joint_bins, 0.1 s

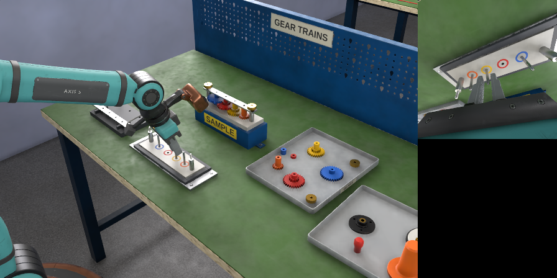R joints 34 -13 125 0 50 0, 481 -283 58, 27 -18 -95, 56 83 0, 16. Camera -459 -861 834, 74 37 -56, 42 -91 -5

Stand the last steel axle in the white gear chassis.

128 127 126 128 131 128 38
